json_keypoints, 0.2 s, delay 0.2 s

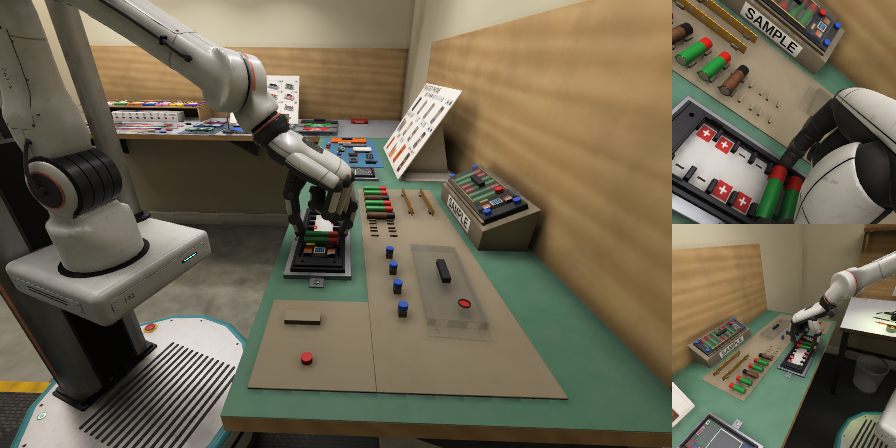R 532 137 861, -1 0 -100, 94 34 -1, 42, tips 21 23 177, 21 107 178, 9 64 89, -14 61 80, -31 59 73. Base. Camera 749 -343 1143, -32 83 -46, 93 37 1
{"arm": {"points": [533.1, 137.6, 981.2, 503.3, 126.9, 861.5, 561.2, 147.9, 861.0], "thumb": [21.1, 23.2, 176.7], "index": [20.8, 107.5, 178.0], "middle": [8.8, 64.5, 88.8], "ring": [-14.0, 61.3, 79.6], "little": [-31.0, 59.0, 72.6]}, "base": [0.0, 0.0, 0.000]}

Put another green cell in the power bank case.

{"arm": {"points": [533.2, 137.6, 981.0, 498.3, 125.1, 861.3, 566.3, 149.7, 860.7], "thumb": [21.1, 16.2, 176.7], "index": [20.8, 117.8, 178.0], "middle": [8.8, 60.8, 101.1], "ring": [-13.9, 57.5, 90.4], "little": [-31.1, 57.8, 79.0]}, "base": [0.0, 0.2, 0.000]}
